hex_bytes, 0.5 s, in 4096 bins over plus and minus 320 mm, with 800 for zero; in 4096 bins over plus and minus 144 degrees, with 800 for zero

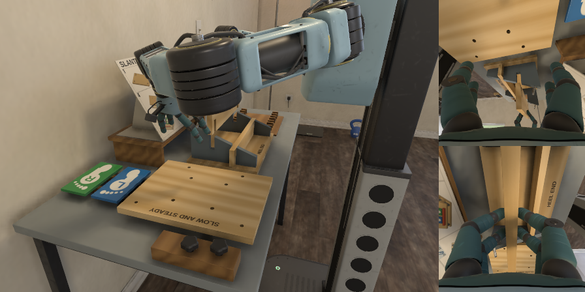R 24 285 1052, 0 100 0, 95 0 -32, 12, tips 18 -14 130, 19 14 130, -19 13 130, -19 -15 130. L -99 293 745, 23 91 35, -83 0 56, 112, tips 19 66 131, 19 -66 131, -19 -66 131, -19 66 131. Base. Camera 499, 0 42 91, 100 0 0

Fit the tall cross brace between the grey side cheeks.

801801917800800800FFF800800800800800800800800800800800800800800800800800800000800800800800800800800800800800800800800800800
